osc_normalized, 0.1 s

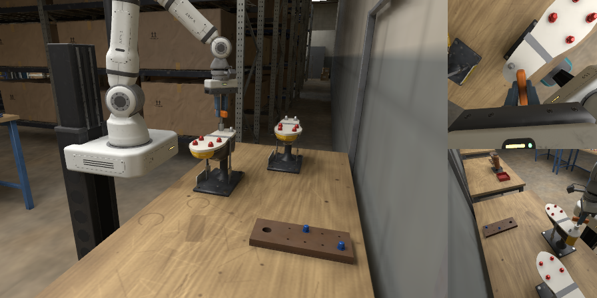R 386 101 244, 0 0 -100, -68 -73 0, 15. Camera 717 -894 442, -29 91 -30, 95 31 0

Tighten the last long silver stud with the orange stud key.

[-0.002, -0.001, -0.003, 0.000, 0.000, 0.000, 1.00]
